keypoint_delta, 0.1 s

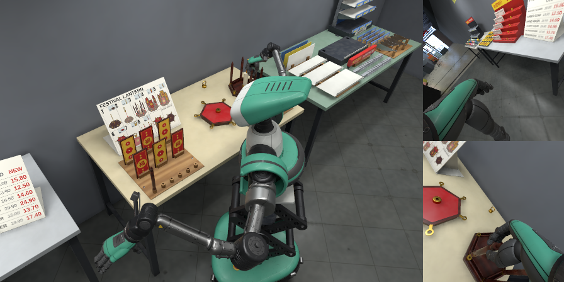R 285 1136 1796, -1 100 0, -92 -1 39, 9, tips 15 34 125, 24 57 125, 6 60 125, -10 42 60, -21 40 55. L -263 993 495, -1 100 0, 94 1 34, 96, tips 15 12 123, 21 -106 124, 4 -106 125, -13 -107 122, -28 -104 102. Base. Camera 1323, 2 69 72, 100 -3 0

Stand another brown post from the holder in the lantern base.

R502502499492500504509501497t501506499i499498499m500497499r500500500l500500500 L500500500 B500500500
